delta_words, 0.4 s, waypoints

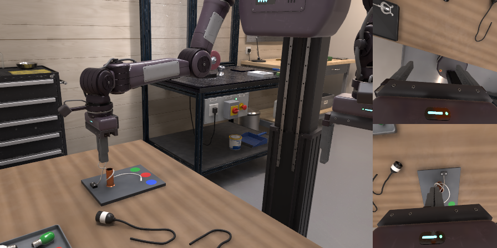R -222 342 790, 1 100 -1, -59 1 80, 1. L 310 229 506, 0 100 0, -74 0 67, 110. Base. Camera 450, 0 29 96, 100 -1 0

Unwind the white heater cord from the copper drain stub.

R right 1 near 1 ccw 4 tipleft 1 close 1 L right 0 tipaway 0 B500500500
